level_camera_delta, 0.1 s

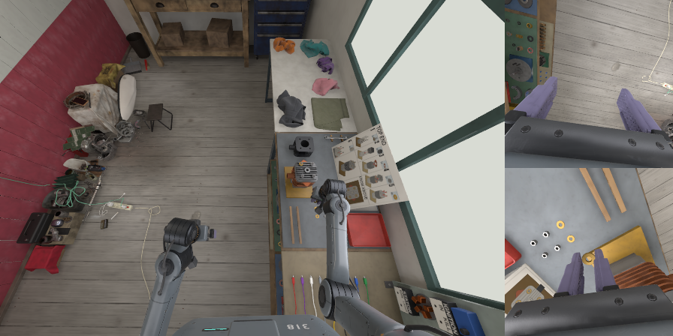R 324 852 194, 0 100 0, -93 0 36, 20. L -203 719 26, 0 100 0, -100 0 -3, 94. Base. Head -2 66. Camera 1008, 0 92 40, 100 0 0

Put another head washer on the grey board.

R501561492501494500497 B500500500
